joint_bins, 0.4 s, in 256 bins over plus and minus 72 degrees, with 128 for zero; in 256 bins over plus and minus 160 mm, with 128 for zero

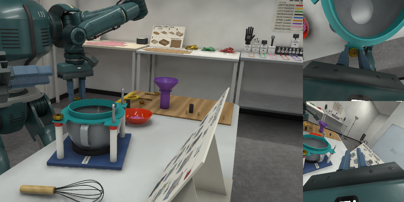R joints 69 57 -68 75 -13 61 -134, 568 -218 307, 24 97 -1, 69 -16 71, 20. L joints 109 24 -110 124 -83 71 -92, 319 52 151, 1 0 -100, -15 -99 0, 29. Torso joints 345. Base. Camera 1096 -540 439, -58 76 -29, 79 62 4

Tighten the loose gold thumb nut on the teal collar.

128 128 128 128 128 128 128 46 128 128 128 128 128 128 128 92 128 128 128 128
